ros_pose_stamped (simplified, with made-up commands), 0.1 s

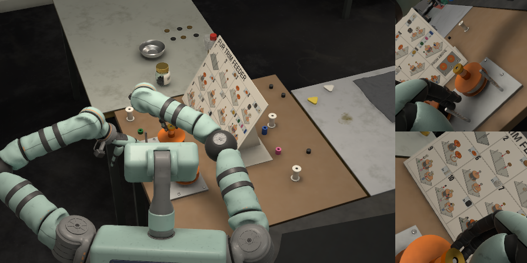R 680 28 115, 0 0 -100, 62 -79 0, 21, tips 12 22 104, 18 55 105, 3 55 105. L 501 141 132, 0 0 -100, -45 89 0, 81, tips 13 11 103, 18 -89 104, 4 -89 106. Base. Camera -749 -142 1428, 73 4 -68, 6 -100 0
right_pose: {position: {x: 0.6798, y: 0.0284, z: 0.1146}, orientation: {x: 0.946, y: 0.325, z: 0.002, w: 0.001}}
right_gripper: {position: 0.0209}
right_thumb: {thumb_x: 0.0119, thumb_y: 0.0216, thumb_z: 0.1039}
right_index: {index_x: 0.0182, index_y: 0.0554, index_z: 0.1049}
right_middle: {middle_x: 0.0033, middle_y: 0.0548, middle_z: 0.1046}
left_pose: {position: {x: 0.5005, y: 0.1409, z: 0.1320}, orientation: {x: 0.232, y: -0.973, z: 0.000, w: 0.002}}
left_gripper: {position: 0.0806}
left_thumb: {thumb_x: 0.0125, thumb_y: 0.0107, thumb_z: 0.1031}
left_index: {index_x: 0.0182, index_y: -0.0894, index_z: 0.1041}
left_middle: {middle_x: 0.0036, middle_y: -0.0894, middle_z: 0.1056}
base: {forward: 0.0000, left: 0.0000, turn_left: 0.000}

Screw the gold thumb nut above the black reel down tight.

right_pose: {position: {x: 0.6798, y: 0.0293, z: 0.1148}, orientation: {x: 0.948, y: 0.318, z: 0.000, w: 0.001}}
right_gripper: {position: 0.0059}
right_thumb: {thumb_x: 0.0185, thumb_y: 0.0421, thumb_z: 0.0969}
right_index: {index_x: 0.0169, index_y: 0.0422, index_z: 0.1008}
right_middle: {middle_x: 0.0038, middle_y: 0.0503, middle_z: 0.1029}
left_pose: {position: {x: 0.5007, y: 0.1411, z: 0.1320}, orientation: {x: 0.232, y: -0.973, z: 0.000, w: 0.001}}
left_thumb: {thumb_x: 0.0126, thumb_y: 0.0106, thumb_z: 0.1032}
left_index: {index_x: 0.0181, index_y: -0.0886, index_z: 0.1042}
left_middle: {middle_x: 0.0037, middle_y: -0.0896, middle_z: 0.1055}
base: {forward: 0.0001, left: 0.0000, turn_left: 0.000}
